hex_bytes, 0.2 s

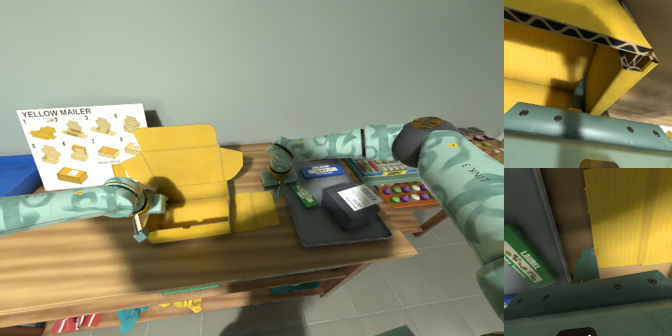R 89 504 392, 1 100 0, -98 1 -21, 0. L -314 494 324, -6 90 42, -99 0 -14, 9. Base. Head -13 42. Camera 516, 0 68 74, 100 0 0

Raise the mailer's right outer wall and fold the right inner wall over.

7F78127F3800800800FF6800800800800800800FFF800800800800800
